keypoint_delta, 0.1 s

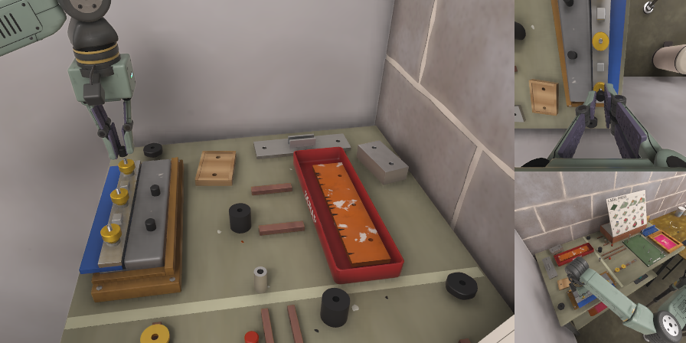R -243 373 605, 0 100 1, -99 0 -12, 13. Base. Camera 484, -2 59 81, 100 3 0

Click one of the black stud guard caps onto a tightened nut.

R500503501488500496512500500 B500500500
